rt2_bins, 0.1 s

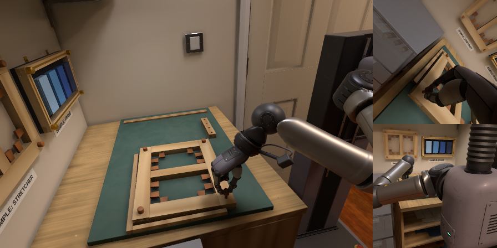R 158 -573 61, 0 0 -100, -2 -100 0, 3, tips 12 29 105, 13 50 105, 6 38 52, -8 36 47. Base. Camera 514 -708 449, -88 13 -46, 18 98 -8

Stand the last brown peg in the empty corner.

0 128 128 128 128 128 128 255 128 126 130 128 130 129 128 128 128 128 128 128 128 128 128
